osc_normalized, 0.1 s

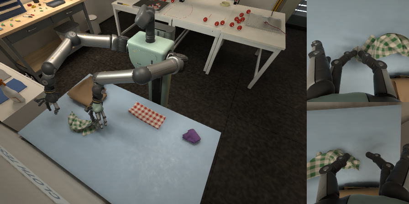R 730 -414 962, 44 1 -90, 4 -100 1, 40, tips 0 -29 145, 23 102 129, 0 28 146, -23 102 129. L 638 -116 942, 53 0 -85, -1 -100 0, 0, tips 0 9 146, 23 -90 139, 0 -8 148, -23 -80 144. Base. Camera 874 486 1824, -52 -30 -80, -49 87 0

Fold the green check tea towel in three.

[0.008, 0.022, -0.002, 0.001, 0.001, 0.014, 0.39, 0.000, 0.010, 0.000, 0.000, 0.000, 0.000, 0.000, 0.000, 0.000, 0.000, 0.000, 0.000, -0.004, 0.002, -0.001, 0.000, 0.000, 0.000, 1.00, 0.000, 0.000, 0.000, 0.000, 0.000, 0.000, 0.000, 0.000, 0.000, 0.000, 0.000, 0.000, 0.000, 0.000, 0.000]
